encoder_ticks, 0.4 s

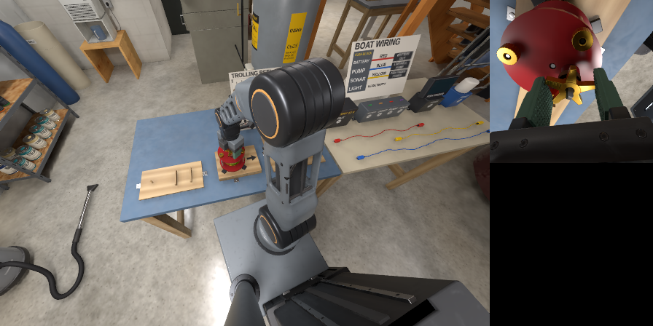R joints -6 11 127 0 42 -109, 406 38 975, 0 0 -100, -91 -42 0, 51. Torso joints 522. Base. Head -22 58. Camera 3 141 1536, 49 -20 -85, -37 -93 0
1979,2171,3489,2053,2531,807,51,522,0,0,2048,1798,2708

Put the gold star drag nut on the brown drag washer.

1977,2175,3487,2058,2532,1438,41,522,0,0,2048,1798,2708
